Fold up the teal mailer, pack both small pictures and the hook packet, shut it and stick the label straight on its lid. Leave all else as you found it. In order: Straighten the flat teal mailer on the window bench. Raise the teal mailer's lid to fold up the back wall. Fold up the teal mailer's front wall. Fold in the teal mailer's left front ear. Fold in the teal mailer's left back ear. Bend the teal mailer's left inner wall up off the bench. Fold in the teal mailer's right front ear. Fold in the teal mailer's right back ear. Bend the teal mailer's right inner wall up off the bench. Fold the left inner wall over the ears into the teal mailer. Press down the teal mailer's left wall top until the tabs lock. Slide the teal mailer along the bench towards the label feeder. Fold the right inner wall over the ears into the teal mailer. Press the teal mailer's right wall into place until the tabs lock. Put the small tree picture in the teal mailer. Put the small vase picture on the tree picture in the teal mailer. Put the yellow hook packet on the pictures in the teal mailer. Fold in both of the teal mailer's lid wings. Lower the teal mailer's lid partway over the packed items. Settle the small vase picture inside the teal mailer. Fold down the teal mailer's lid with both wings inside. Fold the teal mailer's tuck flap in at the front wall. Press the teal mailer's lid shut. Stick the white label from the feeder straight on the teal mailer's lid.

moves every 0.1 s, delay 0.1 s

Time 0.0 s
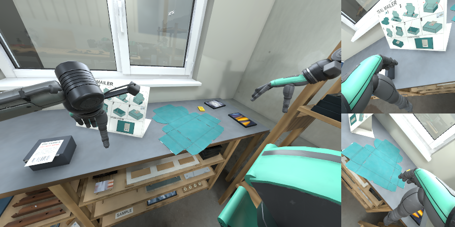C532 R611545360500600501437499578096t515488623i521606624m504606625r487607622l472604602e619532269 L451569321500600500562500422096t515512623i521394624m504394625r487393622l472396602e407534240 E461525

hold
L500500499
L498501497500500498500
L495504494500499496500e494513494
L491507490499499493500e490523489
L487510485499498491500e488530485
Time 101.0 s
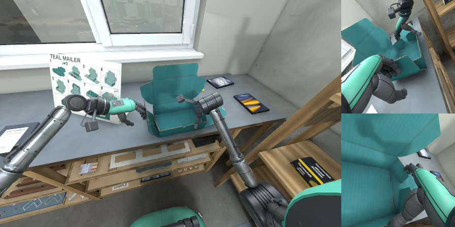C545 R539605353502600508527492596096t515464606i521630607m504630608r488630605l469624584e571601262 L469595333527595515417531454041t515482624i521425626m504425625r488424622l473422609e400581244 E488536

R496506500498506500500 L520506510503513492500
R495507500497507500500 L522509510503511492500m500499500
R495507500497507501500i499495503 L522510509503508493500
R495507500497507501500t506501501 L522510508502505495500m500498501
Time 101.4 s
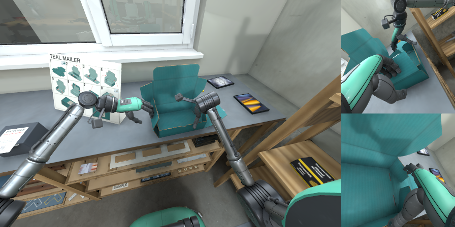C545 R539605353502600506534494594096t514464606i521630607m504630608r488630605l469624584e569601263 L477597337539591514414541470041t515482624i521426625m504425625r488424622l473422609e407584250 E488536

R495507500497507500500 L523510508m500500501
L524509509500501501500i499499501
L525509508498500504500i499497501m500499500
Rt506501500 L522509506496500510500i499496501
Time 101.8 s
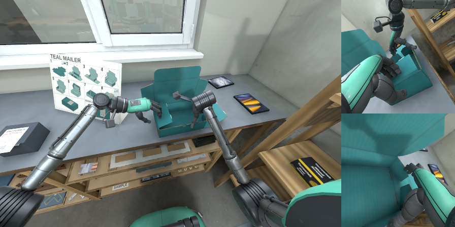C545 R538605353502600504540495592096t514464606i521630607m504631608r488630605l469624584e566601265 L487600340542590514414544474039t515482624i521426625m504428624r488424622l473422609e413585255 E488536

R498506501 L517507506495499514500i500499500m500496501
R498506501 L509505510495499516500m500497501
L504505512495500517500i501501500m500497501
Rt504500500 L502506510494500518500t500499500
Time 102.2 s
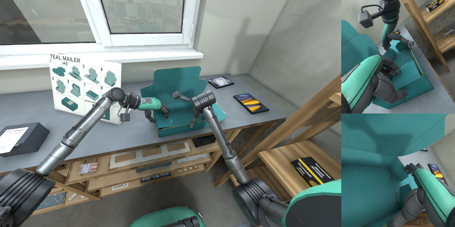C545 R537605353502600504540496592096t516464606i521630607m504630608r488630605l469624584e566601265 L492602342524597508408525471044t515483624i521424626m504424625r488424622l473422609e417581262 E488536

L503506506494500518500
Rt504499499 L504506503494500518500
L504507502495500517500t500498500m499501501
Rt503499499 L503509502495500517500
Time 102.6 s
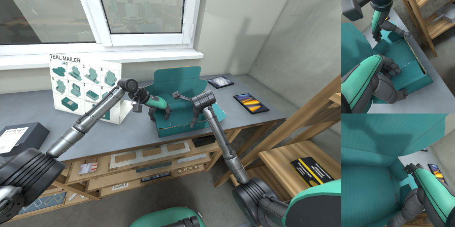C545 R537605353502600504540495592096t516463605i521630607m504630608r488630605l469624584e566601265 L492604344499600500404499470044t515483625i521425626m504423625r488424622l473422609e422574271 E488536

L502511502495500516500t500499500
L500510501496500513500t500498500m500502500
Rm501500501 L499508500497500508500t500499500i500503500r500503500l500501500
L497506500498500505500t500491499i500505499m501503499r500506500l500506500
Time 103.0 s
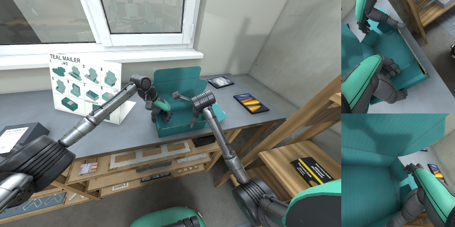C545 R537605353502600504540495591096t516463605i521630607m504630608r488630605l469624584e565601265 L491608344479598494407478471043t515482625i521425626m503424626r488424622l473422609e428569277 E488536

Ri501495503 L497506500498500504500
Rt502500499 L498505500499500503500
Rt502500500i501496503 L498505500t501493499i499504500m500504499r500503500l500503500
L497505500500500501500t501493499i499505500m500504500r500502500
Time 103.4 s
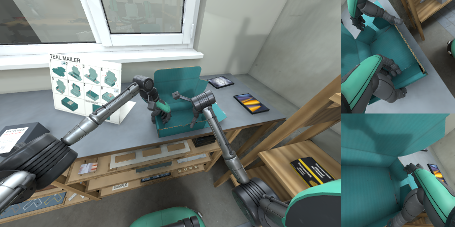C545 R537605353502600504540495591096t515463605i521629607m504630609r488630605l469624584e565601265 L491609343474596492408473471035t515478624i521428625m504426625r488430622l473428609e430568278 E488536

R498505500 L497505500t501492498i500505499m500504499l500502500
R499497499t502500500m501500500 L497504500500500499500t501491499i500506499m500504500r500503499l500503500
R500488497498500501500 L496504500501500497500t500491498i500507498m500504499r500502499
R501479496i499500500 L494503499501502497500t500491498i500507498m500504499
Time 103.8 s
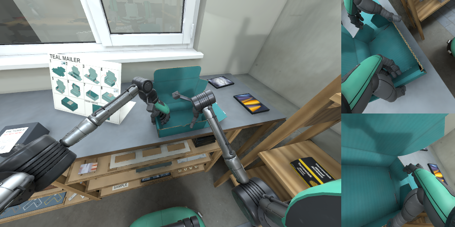C546 R537604352502600503540496591096t517463605i522626610m505630609r488630605l469624584e565601265 L489611343475596492408473471026t516472623i521432625m504430625r488432621l472431610e429568277 E488536

R501477494t499500501i500503498m499500500 L493502499500503498500t500490498i500507499m500504500l500502500
R501485496t498501501i500504497 Li500508499
L498502499500501500500t500489497m500505499l500502500
Lt500487496i499510497m500506498r500501500l500503500
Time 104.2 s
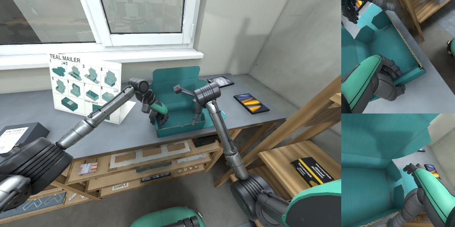C545 R538597350501600503541497591096t516463606i521629608m504630609r488630605l469624584e564600267 L488611343477597494406476474022t516470623i521434625m504432625r488433621l472434610e427569276 E488536

Lt501485496i499511497m500507498
Lt501484496
Lt501483495i500512497r500501500
Lm501508498
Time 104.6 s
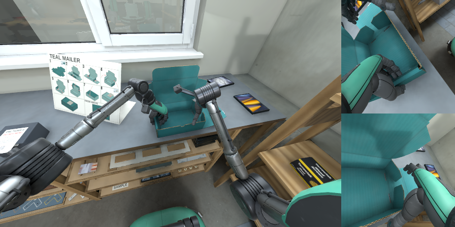C545 R538597350501600503541497591096t515464606i521630607m504630609r488630605l469624584e564600267 L488611343477597494406477474021t515470624i521434625m504432625r488434621l472436610e426570275 E488536

Lt501481493i500514496m501509497r500501500l500501500
Lt501480493r500502500
Lt501479493i499514496
Lt501478492i499514496m500509497r500502500
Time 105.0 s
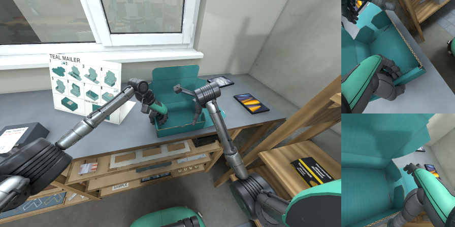C545 R538597350501600503541497591096t515464606i521630607m504630609r488630605l469624584e564600267 L487612343477597494406476474019t516469623i521436625m504434625r488435621l472437609e426570275 E488536

Lt501477491i499514495r500502500l500501500
R500499500 Lt502476491i500515495m500508497r500502500
R500498499
Lt502477491i499515495m500508497r500502499l500501500
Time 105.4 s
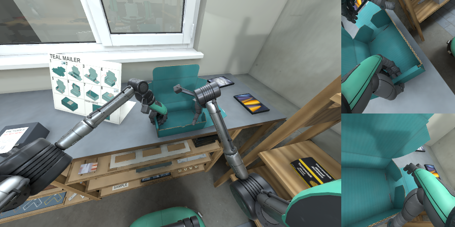C545 R538597350501600503541497591096t515464606i521630607m504630609r488630605l469624584e564600267 L487612343477597494406476474011t515464622i521439624m504438624r488437621l472438609e426570275 E488536

Li499516494r500503499l500502500
Lt501480492i499516494m500508498
Lt502479491i499517494
Rt503502502i500501500 Lt502477490i498517493m500508497l500501500
Rt530521511i501504498m500504500r500501499 Lt502475489i498518493m500509497r500502500l500502500
Rt558553507i503508495m500508500r499503499l499500499
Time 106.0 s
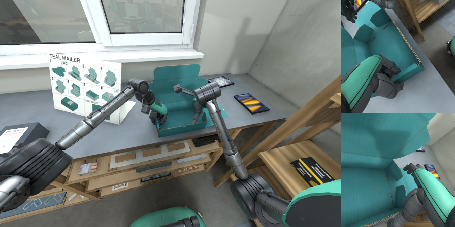C545 R538597350501600503541497591096t516464606i521630607m504630609r488630605l469624584e564600268 L487612343477597494406476474005t515461622i521442624m504441624r488440620l472440609e426570275 E488536

Rt563585489i504509494m500518496r497510496l495500500 Lt503474488i500519492m501509496l501502500
Rt532601466i504509492m501516495r496510496l493499500
Rt488590461m501512494r496509495l492501498
Rt471557473l495500499
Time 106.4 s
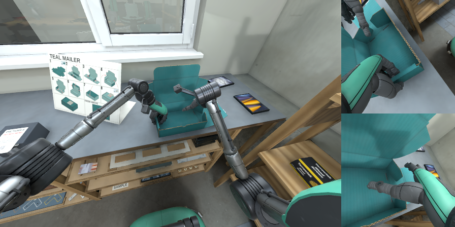C545 R538597350501600503541497591083t587546600i525640600m504648605r485640601l465623586e564600268 L487612342477597494406476474004t514461622i519442624m504441624r488441620l473442609e426570275 E488536

Rt482520492i500498502m500499502r499500500l497500499
Rt491498506i494480518m499482514r500492507 Lm501509496r500502499
Rt492480513i490448530m499435522r502457521l501482512
Rt481468512i492419524m501402491r505413504l509442513
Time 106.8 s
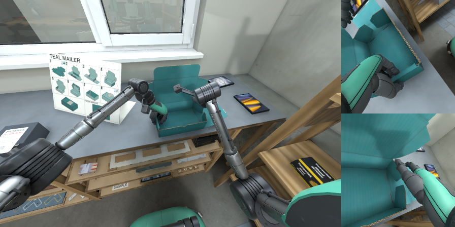C545 R538597350501600503541497591029t562599577i525638603m504647607r483641601l461620589e564600268 L487612342477597494406476474004t514461622i518442624m504441624r488441620l473443609e426570275 E488536

Rt469458502i496430510m502416457r507410467l515422485
Rt470464494i500457498m505458452r505445450l513442461
Rt479475492i501485497r503484463l510477463
Rt491489496
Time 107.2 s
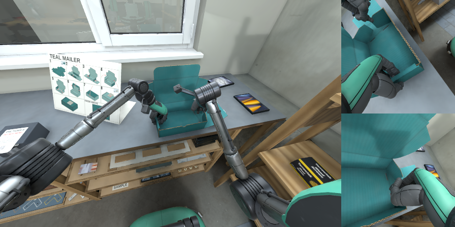C545 R538597350501600503541497591000t532557586i516555627m506545582r489542581l474542580e564600268 L488612342477597494406476474004t514461622i518442624m505441624r488441620l473443609e426570275 E488536

Rt496496498r500499495l501499494
R496499498501497500500t498498499i500498500l500500495
R489496493504490500500
R483494489507484501500i500497499
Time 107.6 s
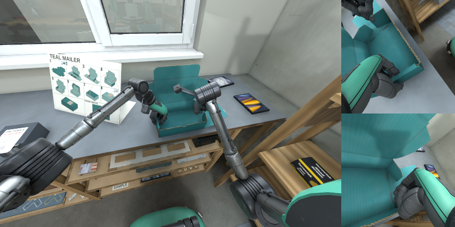C545 R537597349501600503539497592000t522545581i517551625m506543575r490540567l477539561e564600267 L488612342477597494406476474004t514461622i518442624m505441624r488441620l473443609e426570275 E488536

R481494487507482501500
R481494487507482501500
R481494487507482501500i500499500 Lt503475489i501519492r500502499
R481494487507482501500i500498500
